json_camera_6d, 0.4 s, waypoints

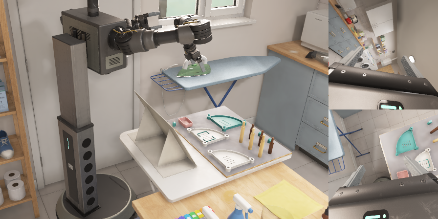R 196 -251 2096, 39 70 61, 41 45 -79, 110. L -31 -560 2275, 98 -19 1, -8 -48 -87, 110. Base. Camera 2010, 4 -87 -48
{"right": {"position": [0.196, -0.251, 2.096], "rotation": [0.824, -0.556, 0.113, 0.415, 0.455, -0.788], "gripper": 0.110}, "left": {"position": [-0.031, -0.560, 2.275], "rotation": [-0.170, -0.856, 0.488, -0.084, -0.481, -0.873], "gripper": 0.110}, "base": [0.000, 0.000, 0.000]}

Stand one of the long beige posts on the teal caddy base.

{"right": {"position": [0.195, -0.250, 2.095], "rotation": [0.824, -0.556, 0.113, 0.415, 0.455, -0.788], "gripper": 0.110}, "left": {"position": [-0.032, -0.560, 2.273], "rotation": [-0.167, -0.864, 0.475, -0.083, -0.468, -0.880], "gripper": 0.110}, "base": [0.078, -0.008, -0.203]}
